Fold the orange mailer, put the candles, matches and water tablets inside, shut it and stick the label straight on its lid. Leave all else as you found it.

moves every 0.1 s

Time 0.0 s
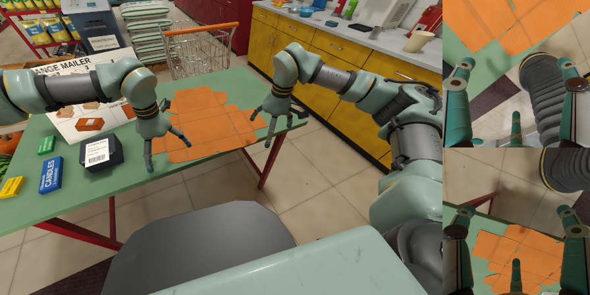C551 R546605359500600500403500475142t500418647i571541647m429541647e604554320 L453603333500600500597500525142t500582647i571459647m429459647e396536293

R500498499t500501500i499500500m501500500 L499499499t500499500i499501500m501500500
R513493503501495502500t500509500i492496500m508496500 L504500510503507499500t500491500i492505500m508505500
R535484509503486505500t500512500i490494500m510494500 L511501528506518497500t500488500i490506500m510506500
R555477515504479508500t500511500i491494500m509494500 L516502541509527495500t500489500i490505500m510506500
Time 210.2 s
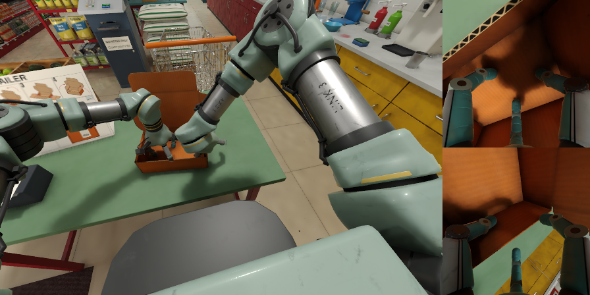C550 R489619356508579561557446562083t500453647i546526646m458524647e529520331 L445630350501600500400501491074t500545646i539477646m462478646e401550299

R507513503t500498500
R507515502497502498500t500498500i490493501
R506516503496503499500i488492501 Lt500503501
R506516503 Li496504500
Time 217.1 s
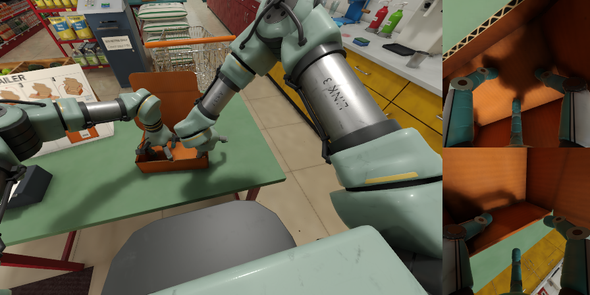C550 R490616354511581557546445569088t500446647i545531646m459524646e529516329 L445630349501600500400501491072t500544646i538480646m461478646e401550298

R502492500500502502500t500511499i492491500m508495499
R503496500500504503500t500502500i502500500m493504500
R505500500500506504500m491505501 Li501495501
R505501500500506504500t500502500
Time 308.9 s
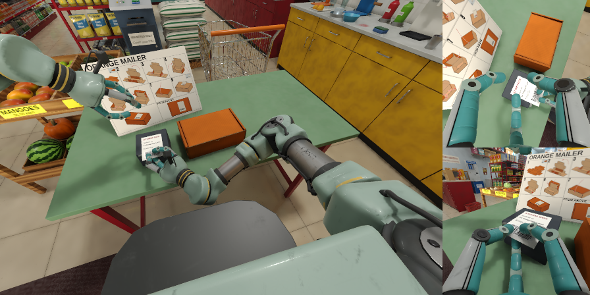C550 R441615335420507559554550568012t500487647i512507647m488507647e545583330 L429576355547576544587468462043t500530647i526485647m474485646e371535266

Rt500505500i495497500m505497500
Rt500505499i494497499m506497499
Rt500505499i494497499m506497499
Ri496498499m504498499
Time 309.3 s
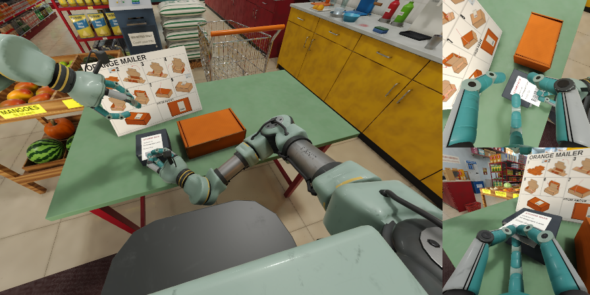C550 R441615334420507559554550568003t500491647i508504647m491505648e545583330 L429576355547576544587468462043t500530647i526485647m474485646e371535266

Rt500510495i488493492m513492491
Rt500519487i476486480m525485479
Rt500521486i474485478m528484476
Rt500519487i476487480m526485478
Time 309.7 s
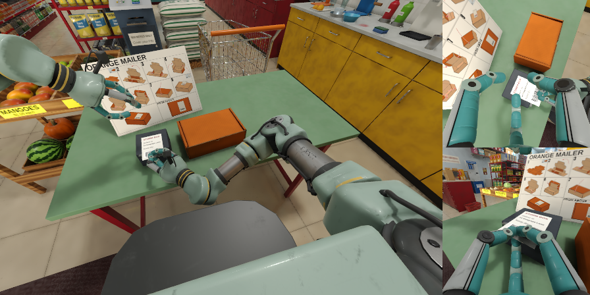C551 R441615335420507559554550568000t500494645i505503645m493504646e545583330 L429576355548576544587468462043t500530647i526485647m474485646e371535266

Rt500518488i477487481m525485480
hold
Rt500521486i474485477m528484476
Rt500523484i471484474m531482472
Rt500524482i470483472m532481470
hold
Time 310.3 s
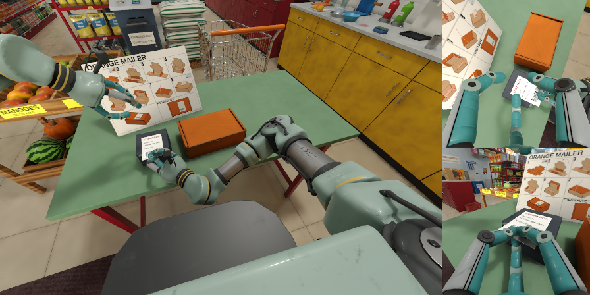C551 R440615335420507559554550568000t500494645i505503645m494504646e545583330 L429576355547576544587468462043t500530647i526485647m474485646e371535266

R502494498
R502490498t500524483
R502483498
R502479499t500522484i472484474m530483473
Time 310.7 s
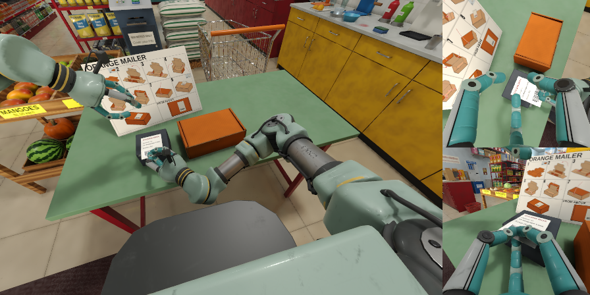C551 R441613334420507559554550568000t500494645i505503645m494504646e545582331 L429576355547576544587468462043t500530647i526485647m474485646e371535266

R501473499t500517489i478487482m524486481
R501471500
R501478499
Rt500517489
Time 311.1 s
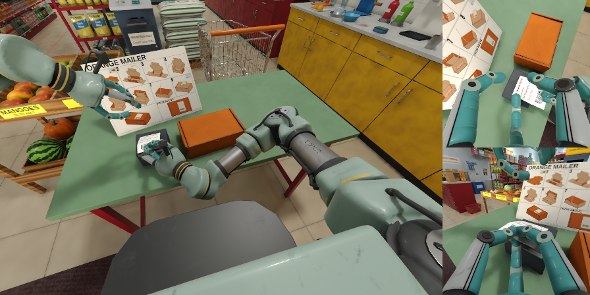C550 R441603334420507559554550568000t500494645i505503645m493504646e545576333 L429576355548576544587468462043t500530647i526485647m474485646e371535266

R501496499
hold
hold
R519487510496499499500e519477507
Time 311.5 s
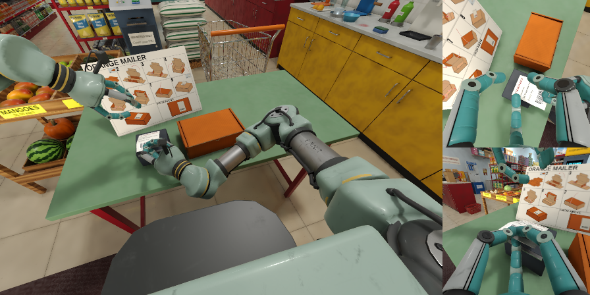C551 R440602334420507559554550568000t500494645i505503645m493504646e545576333 L429576355547576544587468462043t500530647i526485647m474485646e371535266

R536476521492499497500 L504499500
R550470531489499496500t500518488i477487481m525485479 L518502508
R552474531488498496500t500517489i478487482m524486481 L534506516
R554481532487498495500 L544509521e525499534
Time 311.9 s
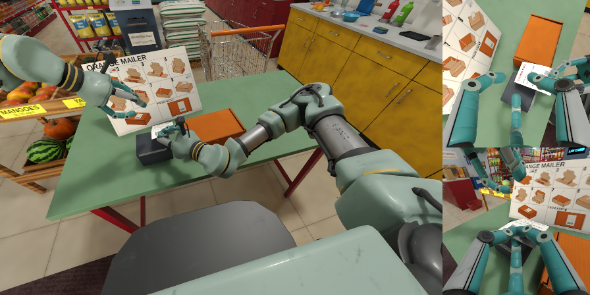C550 R453595342419516557555554563000t500494645i505503645m493504646e564559336 L433577357548576544587468462043t500530647i526485647m474485646e374535270

R555486533487498495500 L545510522
R555491533487498495500 L545509522
R555493533487498495500 L545509522
R555494533487497495500 L545509522
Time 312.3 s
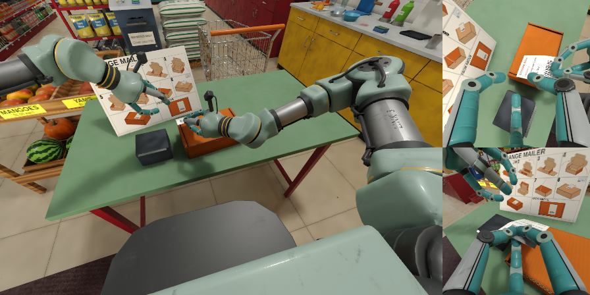C551 R475591356420531551558561554000t500494645i505503645m493504646e586543330 L451581367547577543587468462043t500530647i526485647m474485646e383535282

R553496533487497495500t500518488i477487481m525485479 L544509522
R542505527489498496500t500521486i474485477m528484476 L544509522
R528514519492499497500t500520487i475486479m527484477 L542509520
R513515509t500517489i478488482m524486481 L528506513
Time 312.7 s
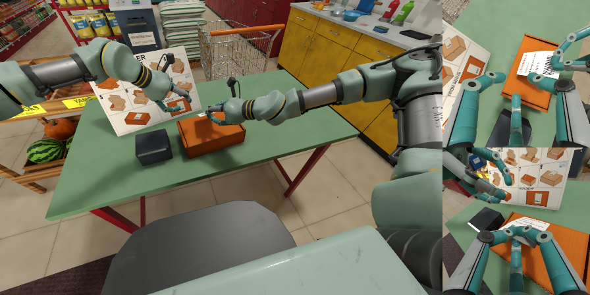C551 R491593367420542543559565547000t500494645i505503645m494504646e598536323 L467585375547577543587468462043t500530647i526485647m474485646e396537293

hold
hold
hold
R499498498 L499498498
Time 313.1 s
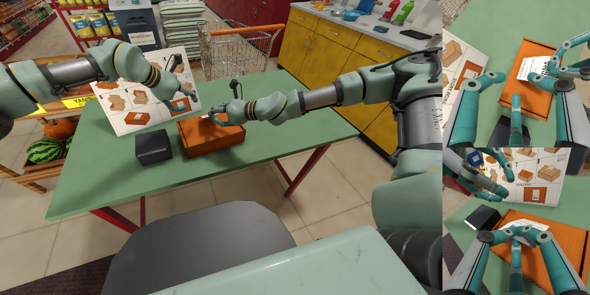C551 R493595367420543543560566546000t500494645i505503645m493504646e599537323 L470586377547576544587468462043t500530647i526485647m474485646e399537295

hold
hold
hold
L499499499
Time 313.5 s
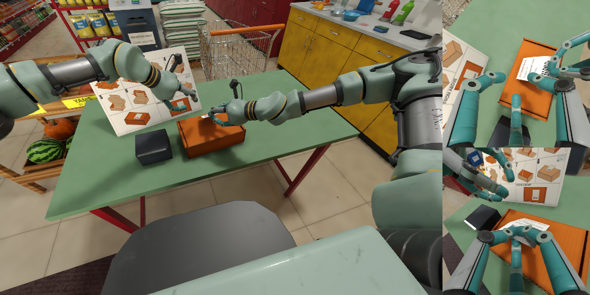C551 R493595368420543543560566546000t500494645i505503645m493504646e599537323 L470586377547576544587468462043t500530647i526485647m474485646e399537295

hold
hold
hold
R499505498 L514506504
R499511497 L528513510
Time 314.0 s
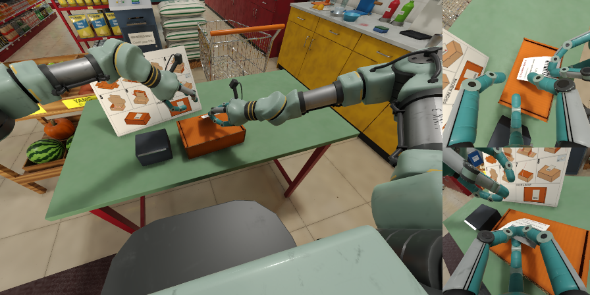C551 R493595368420543543560566546000t500494645i505503645m493504646e599537323 L471586378547576544587468462043t500530647i526485647m474485646e400538296

R500516497499501500500 L539518514
R501516497 L538519515500500500500
R500516496500501500500 L534522512
R499515495 L527527509
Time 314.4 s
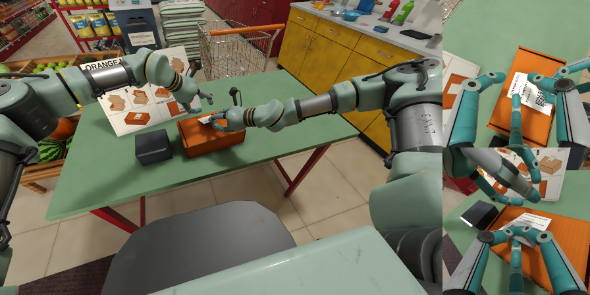C551 R493602367421543543560566545000t500494645i505503645m493504646e599543324 L485594383548577543587468462043t500530647i526485647m474485646e412543302

R499509496 L516530505
R499503498 L506532501
R499499499 L500527499
L499520498
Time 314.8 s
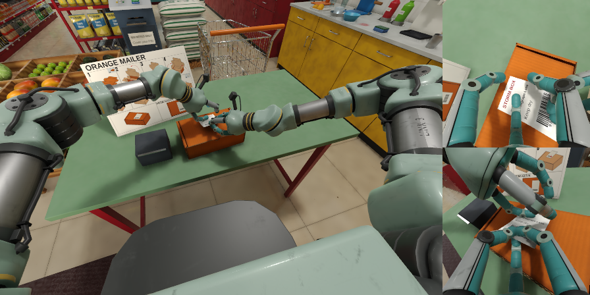C551 R493605366421543543561566545000t500494645i505503645m493504646e599546324 L489606385548577543587468462043t500530647i526485647m474485646e417550305

L499511498
L500504498
Lm496498501
Rt500519487i475486479m527484477
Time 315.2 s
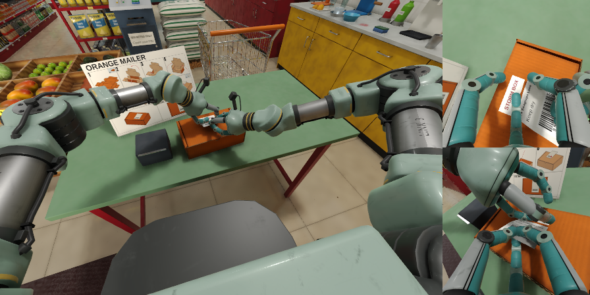C551 R493605366421543543561566545000t500494645i505503645m493504646e599546324 L489608385547577544587468462041t500530647i526485647m477487645e417552305

Rt500522485i473484476m529483474 Lm495497502
Rt500519487i476486479m527485478 Lm494497502
Rt500513492i482490486m520489485 Lm493496502
Rt500500498i497498496m505497495 Lm493496503
Rt500491501i507504501m494503500 Lm492496503
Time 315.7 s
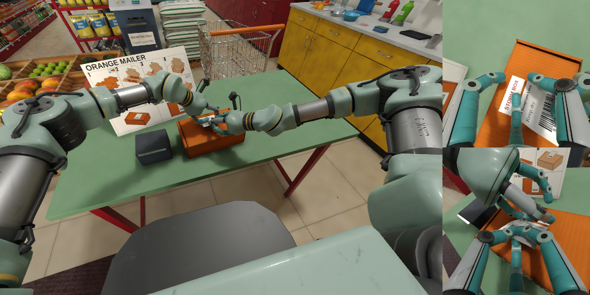C551 R493605366421543543561566545000t500493645i506503645m493504646e599546324 L489608385547577544587468462042t500530647i526485647m477487645e418551305

Rt500491502i508505502m492504501 L500502498m492495503
Rt500493502m492504501 Lm491495503
Rm494503501
Ri502501500m496502500 Lm490495503
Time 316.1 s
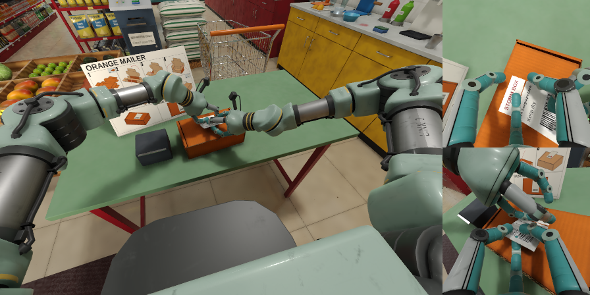C550 R493604366421543543560566545015t500485647i513507647m486508646e599546324 L489608386547577544587468462042t500530647i526485647m477486646e417551305

Rm498501500 Lm490494503
R499498499 Lm489494503
hold
Rm500499501 Lm488493503
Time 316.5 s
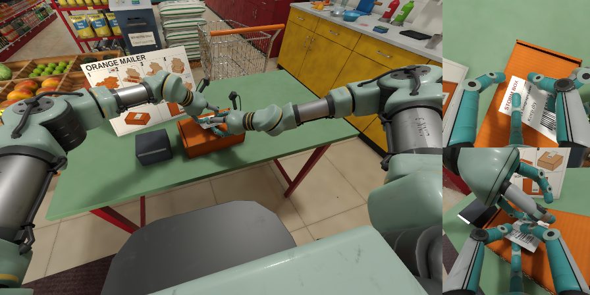C550 R492604366421543543560566545018t500484647i514508646m483510647e599545324 L489608386547577544587468462042t500530647i526485647m476486646e417551305

Rm501499501
R501499495 Lm487493503
R503499491m501499500
R504499487m501498499 Lm486493503
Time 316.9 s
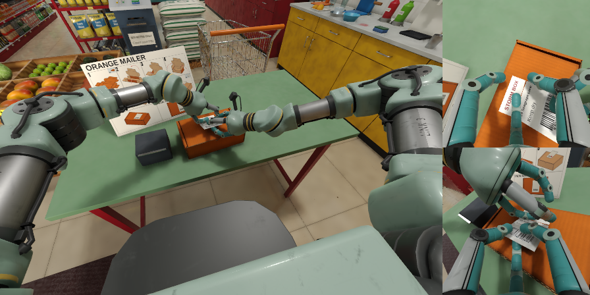C551 R493604365421543543561566545019t500484647i514508646m484511648e599545324 L489608386547576544587468462042t500530647i526485647m476486646e417551305

R505498485m502496498 Lm486492503
R509496482
R513493478m502493498
R520488473m502492497 Lm488488503
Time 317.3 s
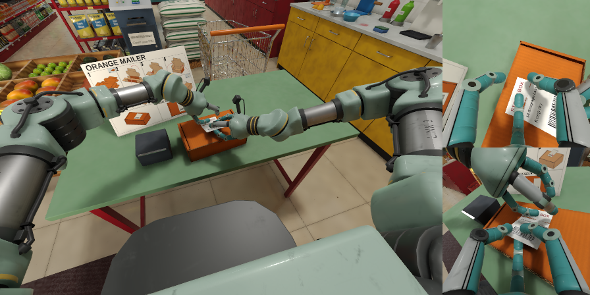C551 R496604360421543544561565545019t500484647i514508646m485513648e603545321 L489607385547577543587468462043t500530647i526485647m472491646e418551305

R524484469m503491497
R528481469m502492497 Lm489487503
R526483472 Lm489486503
R516489482 Lm489486503
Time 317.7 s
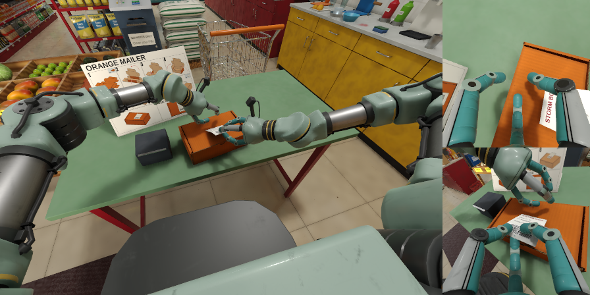C550 R506598350421543544560566545014t500484647i514508646m487504645e614541313 L489607386547577544587468462043t500530647i526485647m473488646e417551305

R506495492m500501500 Lm489485503
Rm499502500
Rm499503501 Lm489485503
hold
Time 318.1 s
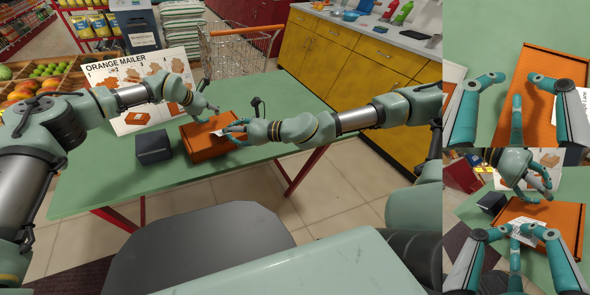C550 R507597348421543543560566545015t500484647i514508646m487505645e615540311 L489607386548576544587468462043t500530647i526485647m474487646e417552305

Rm499502501
Rm499502501 Lm489485503
Rm499502501 Lm489484503
R498499499
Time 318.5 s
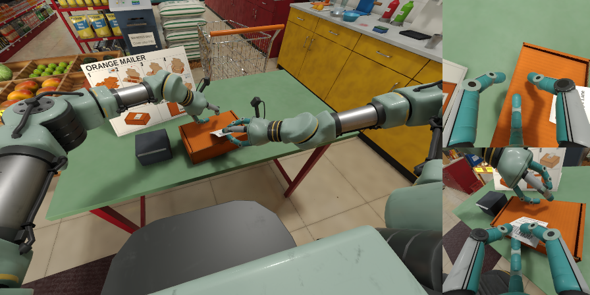C550 R507597348421543543560566545016t500484647i514508646m486507646e615540311 L489607386548576544587468462043t500530647i526485647m474486646e417552305

Rm500501500
R498499499m500501500
Lm488485504
hold
hold
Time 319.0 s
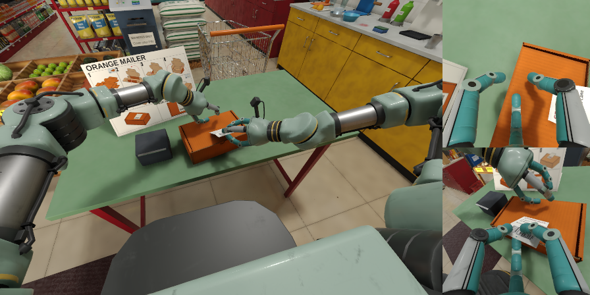C550 R507597348421543543560566545017t500484647i514508646m486509647e615540311 L489607386548576543587468462043t500530647i526485647m475485647e417551306

R499496501 L497495499m487484503
R498493501 L496485498
R498491502 L491475491500499500500
R498490500m500499500 L487469483500498500500m493492500
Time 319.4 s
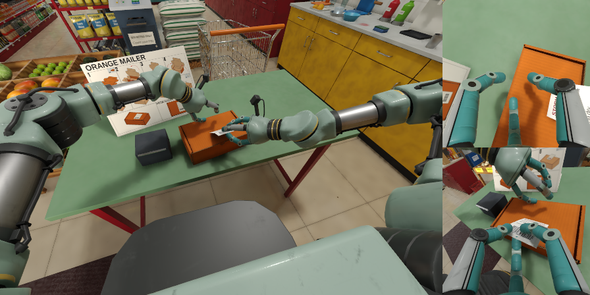C551 R507596348421543543560566545017t500484647i514508646m486509647e615538311 L488603384547577543587468463054t500530647i526485647m465472650e416548304

R498489500 L483466476501496500500m505507498
R498490499 L484468475501496500500m510513497
R499493500 L488479482500497500500m509513498
hold
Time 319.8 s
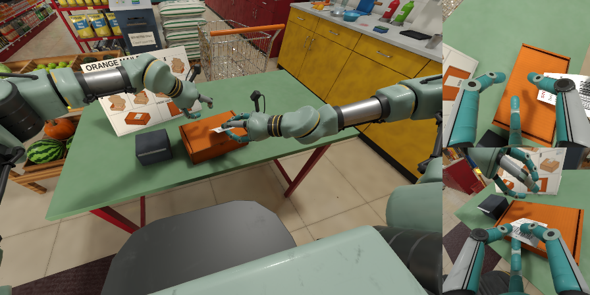C550 R507593349421543543560566545016t500484647i514508646m486508647e615536311 L483592377545576546589468466047t500530647i526485647m471482647e407539300

hold
L500499499
hold
hold
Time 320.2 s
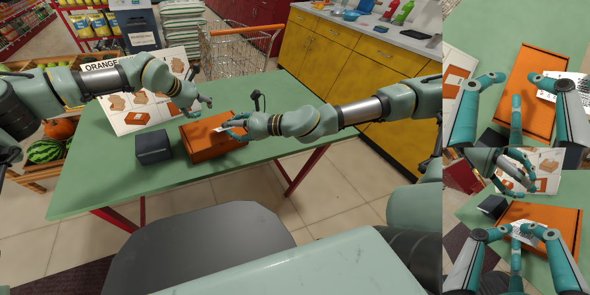C551 R507593349421543543560566545016t500484647i514508646m486508647e615536310 L483592376545577546589468467044t500530647i526485647m473484647e406539299

hold
R498498498 L499498498
R498498497 L498498498
hold
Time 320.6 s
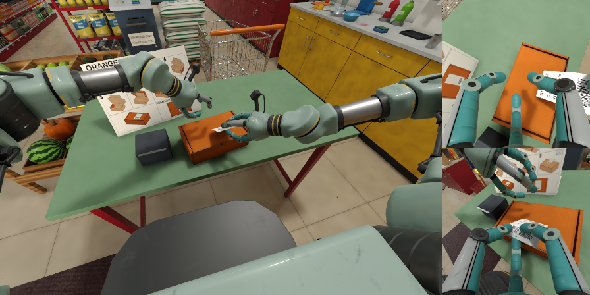C551 R506592349421543543560566545016t500484647i514508646m486508647e615536311 L482592376545577546589468467044t500530647i526485647m473485647e406539300

hold
hold
hold
R492499509m501500500
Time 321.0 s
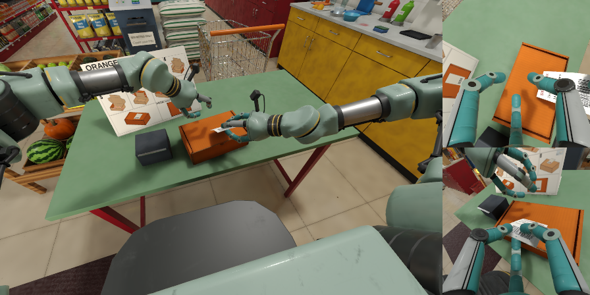C551 R506592348421543543560566545016t500484647i514508646m486508647e615536311 L482592376545577546589468467044t500530647i526485647m473485647e406539299

R485499520
R480500528
R479500528
R482502524
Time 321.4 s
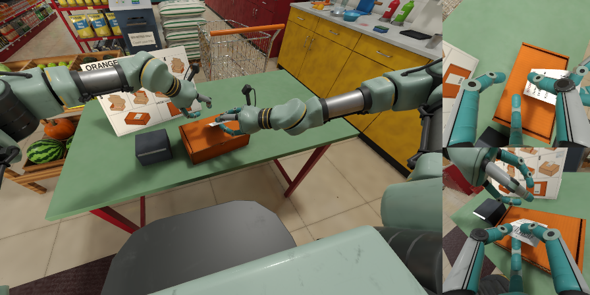C551 R500593357421543543561566545016t500484647i514508646m487508647e608535317 L482592376545577546589468467044t500530647i526485647m473485647e406539299

R485504518
R492510509
R497513501m499500500
R501516496 L500498498
